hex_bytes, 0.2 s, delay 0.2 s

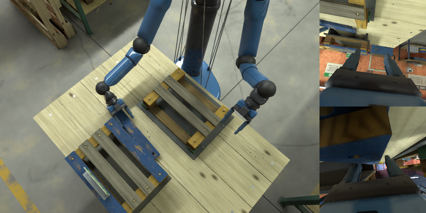R -189 1295 462, 54 56 -63, 76 0 65, 69. L 323 1058 353, -58 62 -53, 67 0 -74, 69. Base. Camera 1328, 0 92 39, 100 0 0

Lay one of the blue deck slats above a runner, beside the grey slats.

7FD8007FD800800800AA680080080080080080043A800800800
